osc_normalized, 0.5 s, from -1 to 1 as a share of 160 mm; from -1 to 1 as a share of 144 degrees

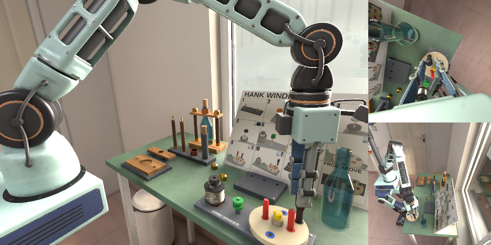R 346 -428 892, 1 0 -100, -86 -50 -1, 29. Base. Camera -71 -485 1157, 73 62 -27, 63 -77 -8

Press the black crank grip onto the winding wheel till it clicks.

[-0.064, 0.131, 0.393, -0.001, -0.002, 0.000, -0.04, 0.000, 0.000, 0.000]
